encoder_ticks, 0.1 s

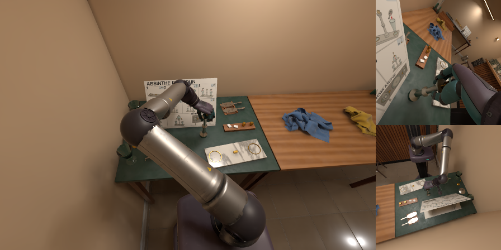R joints -52 65 -63 84 14 72 91, 537 9 158, -14 -7 -99, -12 -99 9, 17, tips 15 29 125, 24 60 126, 6 61 125, -10 40 67, -21 39 60. Torso joints 778. Base. Camera 17 149 795, 61 -5 -79, -8 -100 0
1458,2785,1330,3001,2213,2863,3079,17,15,29,125,24,60,126,6,61,125,-10,40,67,-21,39,60,778,0,0,2048

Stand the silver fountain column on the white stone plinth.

1458,2785,1330,3001,2213,2862,3079,15,14,28,125,24,61,126,6,56,125,-10,40,66,-21,39,59,778,0,0,2048
